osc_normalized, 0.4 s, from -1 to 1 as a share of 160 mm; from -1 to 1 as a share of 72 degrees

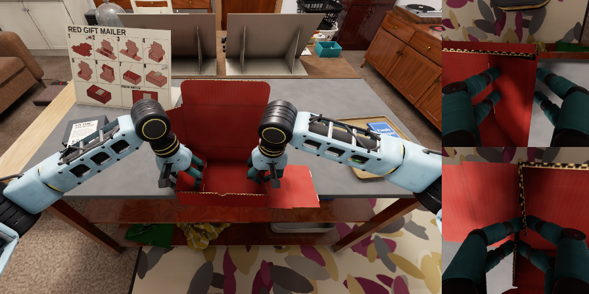R 449 -123 828, 11 -6 -99, -1 100 -6, 0, tips 18 5 124, 19 18 128, -19 6 125, -19 -7 125. L 429 94 833, -1 -21 -98, 4 98 -21, 44, tips 19 33 132, 19 -27 131, -19 -28 132, -19 33 131. Base. Head 0 49. Camera 130 1 1311, 66 0 -75, 0 -100 0

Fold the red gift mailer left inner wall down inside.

[0.001, -0.004, -0.001, 0.000, 0.000, 0.000, 1.00, 0.000, 0.000, 0.000, 0.000, 0.000, 0.000, 0.000, 0.000, 0.000, 0.000, 0.000, 0.000, 0.005, 0.021, -0.065, 0.149, -0.008, 0.000, 0.49, 0.000, -0.051, -0.013, 0.000, 0.057, -0.014, 0.000, 0.051, -0.014, 0.000, -0.069, -0.017, 0.000, 0.000, 0.000, 0.000, 0.000]
